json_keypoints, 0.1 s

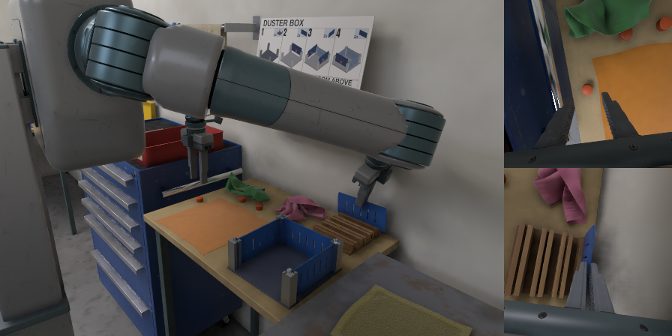R 744 -147 947, 23 37 -90, 95 12 29, 6. L 430 301 942, 0 0 -100, 12 -99 0, 50. Base. Camera -95 -774 1428, 54 77 -36, 82 -57 1
{"right": {"points": [716.7, -190.9, 1054.9, 731.4, -148.4, 942.8, 756.1, -145.3, 950.3]}, "left": {"points": [429.4, 300.7, 1062.0, 433.9, 265.8, 942.1, 425.4, 335.3, 941.9]}, "base": [0.0, 0.0, 0.000]}

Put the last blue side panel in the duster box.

{"right": {"points": [717.6, -191.1, 1063.6, 737.9, -147.8, 953.1, 757.0, -145.5, 959.3]}, "left": {"points": [429.7, 300.7, 1061.8, 434.1, 265.7, 941.9, 425.6, 335.3, 941.7]}, "base": [0.0, -0.1, 0.000]}
